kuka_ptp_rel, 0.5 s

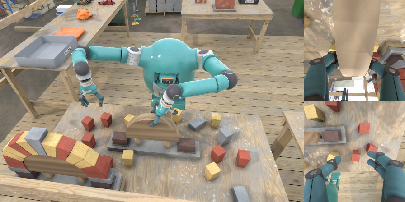R joints 115 91 -74 96 107 -101 121, 484 -377 1052, 0 0 -100, 1 -100 0, 64, tips 0 -41 146, 12 40 146, -12 40 146. L joints 117 47 -75 86 -67 70 64, 528 -40 1011, 0 -45 -89, 100 0 0, 44, tips 0 30 144, 12 -31 146, -12 -31 146. Torso joints 418. Base. Camera 1215 91 1795, -72 -14 -68, -15 99 -4

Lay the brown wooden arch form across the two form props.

R: PTP_REL {A1 2.56, A2 -2.33, A3 2.79, A4 4.16, A5 2.77, A6 -2.41, A7 3.84}
R: GRIP(76.0)
R: SET_thumb({thumb_x 0.0, thumb_y -5.6, thumb_z 0.5})
R: SET_index({index_x 0.0, index_y 6.6, index_z 0.0})
R: SET_middle({middle_x 0.0, middle_y 5.0, middle_z 0.0})
L: PTP_REL {A1 0.33, A2 0.16, A3 0.26, A4 -0.11, A5 0.29, A6 0.47, A7 -0.01}
L: GRIP(48.6)
L: SET_thumb({thumb_x 0.0, thumb_y 31.6, thumb_z 11.0})
L: SET_index({index_x 0.0, index_y -28.2, index_z 7.5})
L: SET_middle({middle_x 0.0, middle_y -27.3, middle_z 7.3})
